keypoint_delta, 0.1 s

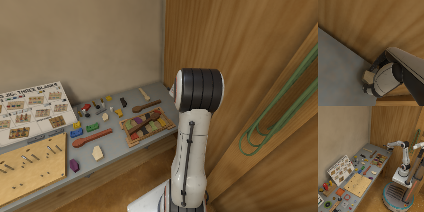R 213 654 665, 0 100 0, 87 0 50, 30, tips 22 30 177, 22 102 178, 9 62 105, -14 57 94, -31 55 84. Base. Camera 672, 0 66 75, 100 0 0

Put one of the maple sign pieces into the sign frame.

R500500500508501504493501496t500507500i500494500m500500500r500500499l500500500 B500500500
